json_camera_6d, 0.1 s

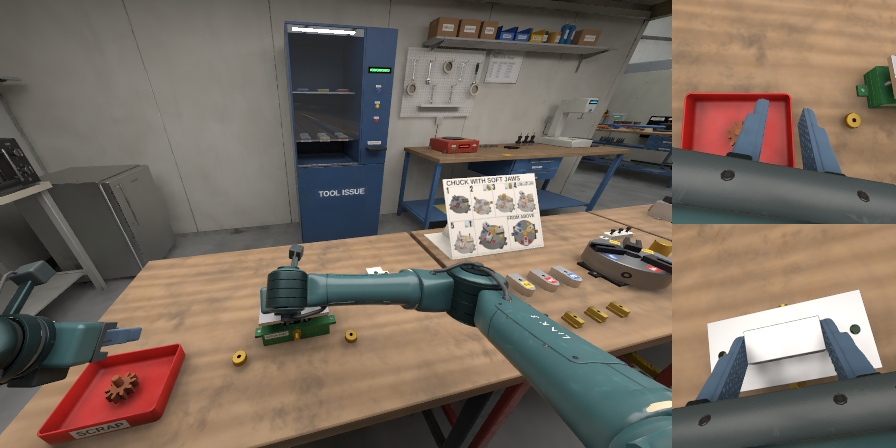R -102 183 534, -13 39 91, 98 -10 18, 68. L -363 186 378, 0 35 93, 100 0 0, 30. Base. Camera 506, 0 -89 -46
{"right": {"position": [-0.102, 0.183, 0.534], "rotation": [-0.161, -0.917, 0.364, 0.978, -0.100, 0.181], "gripper": 0.068}, "left": {"position": [-0.363, 0.186, 0.378], "rotation": [0.004, -0.935, 0.355, 1.000, 0.004, -0.002], "gripper": 0.030}, "base": [0.000, 0.000, 0.000]}

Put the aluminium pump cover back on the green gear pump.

{"right": {"position": [-0.102, 0.187, 0.537], "rotation": [-0.160, -0.919, 0.361, 0.978, -0.099, 0.181], "gripper": 0.058}, "left": {"position": [-0.364, 0.186, 0.377], "rotation": [0.004, -0.935, 0.354, 1.000, 0.004, -0.002], "gripper": 0.030}, "base": [0.000, 0.000, 0.000]}
